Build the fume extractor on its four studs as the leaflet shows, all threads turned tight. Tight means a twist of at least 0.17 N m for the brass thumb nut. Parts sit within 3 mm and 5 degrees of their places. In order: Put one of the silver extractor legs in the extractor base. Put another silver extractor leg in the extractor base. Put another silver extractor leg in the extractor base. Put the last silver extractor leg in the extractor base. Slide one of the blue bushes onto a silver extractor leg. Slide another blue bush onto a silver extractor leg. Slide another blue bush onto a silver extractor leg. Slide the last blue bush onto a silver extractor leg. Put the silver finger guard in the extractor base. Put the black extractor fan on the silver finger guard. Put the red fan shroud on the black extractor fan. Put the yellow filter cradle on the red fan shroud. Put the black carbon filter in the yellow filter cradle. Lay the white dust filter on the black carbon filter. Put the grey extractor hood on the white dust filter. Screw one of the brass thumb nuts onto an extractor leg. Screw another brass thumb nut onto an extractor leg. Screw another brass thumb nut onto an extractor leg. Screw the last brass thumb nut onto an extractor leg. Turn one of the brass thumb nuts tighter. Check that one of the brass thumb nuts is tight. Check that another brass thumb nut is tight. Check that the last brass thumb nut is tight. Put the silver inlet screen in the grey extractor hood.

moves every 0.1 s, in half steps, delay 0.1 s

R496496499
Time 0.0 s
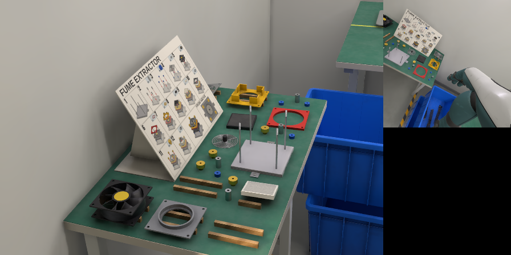C530 R660579611500600500412500547096t515488623i521606624m504606625r487607622l472604602e728586567

hold
Ri501500500r500489501l500498501
Ri502500500m501500500r500458494l502476507
Rm502500500r502436467l506446496
Rm502500500r503448447l507438468
Ri501500500r502476454l504461454
Rr501496475l502487462
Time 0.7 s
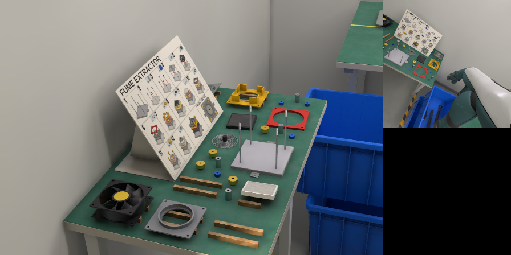C530 R660579611500600500412500547096t515488623i523606624m506606625r490540575l478538578e728586567

Rr500500493l500501483
hold
R498492498r500500498
R499480496l501500499e501492506
R499464496e501476508
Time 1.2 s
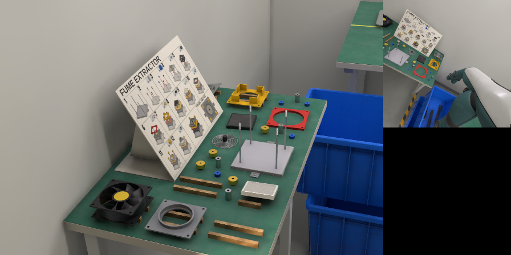C530 R660579611500600500412500547096t515488623i524605624m506606625r490540567l478539561e728584567

R499450496e503460506
R498442498e503442495
R496440499e503438491
R494446499e502446498
R494454499e501460506
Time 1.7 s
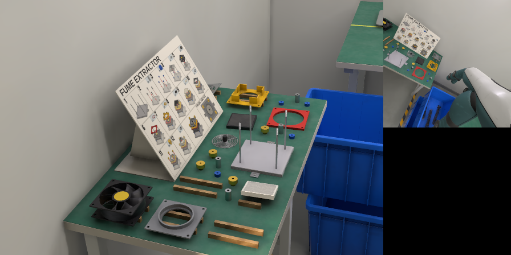C530 R661565610500600500412500547096t515488623i524605624m506606625r490540566l479539560e729569564

R494456501e501462508
R494456501e501462508
R496454499e501462506
R496456499e499464508
R494462499e498474514
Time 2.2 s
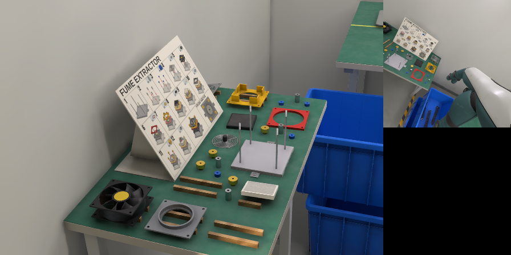C530 R660553611500600500412500547096t515488623i524605624m506606625r490540566l479539560e730557564

R494472499e499492527
hold
hold
hold
hold
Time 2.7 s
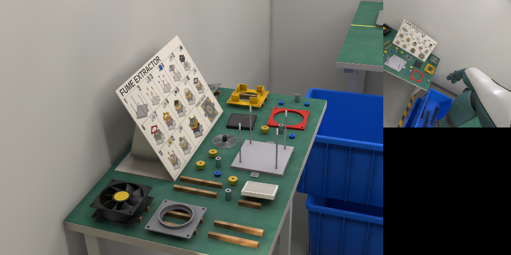C530 R660551611500600500411500546096t515488623i524605624m506606625r490540566l479539560e730556567

R495494497
hold
R494496501
R489500508
R481506520498500502500
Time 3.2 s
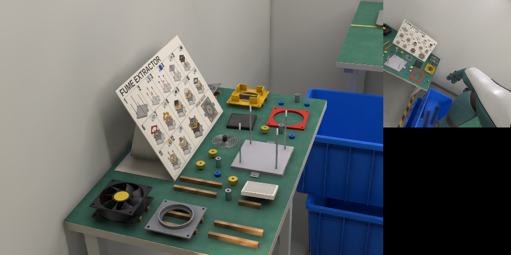C530 R660550611500600500412500547096t515488623i524605624m506606625r490540566l479539560e730555567

R471514533499500506500
R462522547499500508500
R454532561497500509500
R445542571496502511500
R439556578496502511500
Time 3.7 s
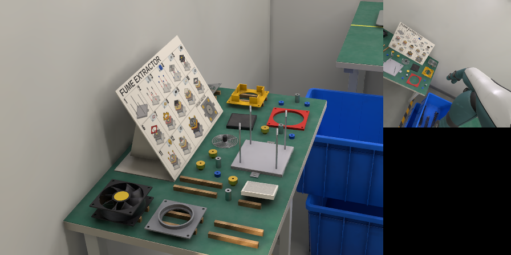C530 R652557623494600498412495547096t515488623i524605624m506606625r490540566l479539560e723562576

R434572585496504511500
R432588589496506511500
R432606589494508511500
R434622587494508509500e447584544
R437640582493510507500e451582533
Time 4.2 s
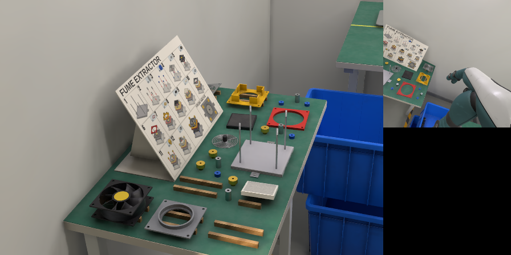C530 R635580645483598492415489551096t515488623i524605624m506606625r490540566l479539560e710580590

R446654573495512505500e452586525
R454664559494512503500e451596519
R464672549494512499500
R474670535493512497500
R479670522495512497500
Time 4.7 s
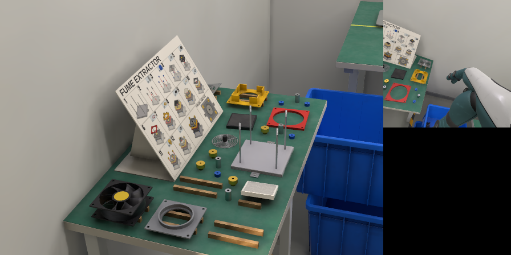C530 R623626663480597487421492561096t515488623i524605624m506606625r490540566l479539560e699604593

R487660508495512495500
R496648499497510494500
R501626492497508494500
R504606489497506494500
R504580487497504494500
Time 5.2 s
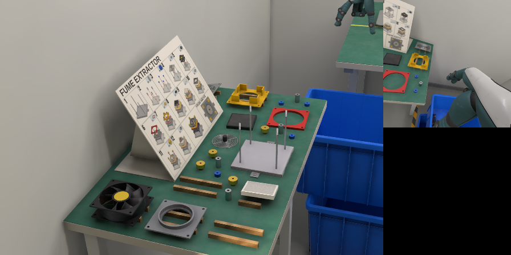C530 R621661664483597484426498567096t515488623i524605624m506606625r490540566l479539560e694622589

R502556487
R503530491
hold
hold
hold
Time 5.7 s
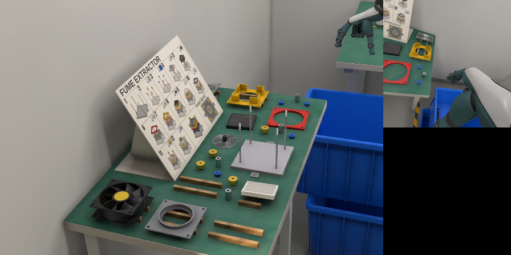C530 R622672662484597483426500568096t515488623i524605624m506606625r490540566l479539560e693626588

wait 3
R499494496
R499492494
hold
hold
R504500497t500501500i500499500m500499500
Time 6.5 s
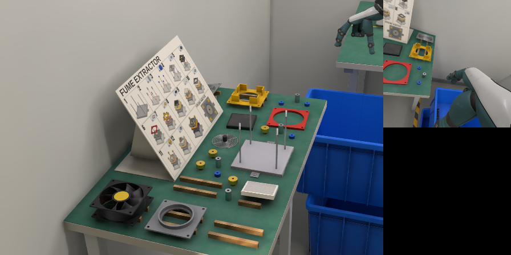C530 R622671662484597483426500568096t515488623i524605624m506606625r490540566l479539560e694625588

R516520499504500497500t500512501i500485501m500488500
R531546501505500495500i500485501
R545568502507502493500t500514501i500487500m500488500
R551578501509502492500t500511500i500489500m500488500
R551578501511500492500t500512500i500488500m500488500
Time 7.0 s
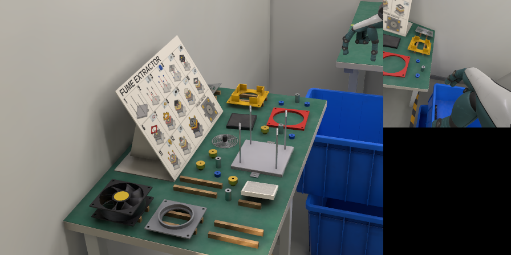C530 R629682663488598487427500568075t515502624i524589625m506593625r490540566l479539560e697628585

R547568500509500492500t500513500i500488500m500488500
R528540499505500495500t500512500i500488500m500488500
Rt500510500i500495500m500488500
Rt500509500i500495500m500495500
Rt500502500i500497500m500495500
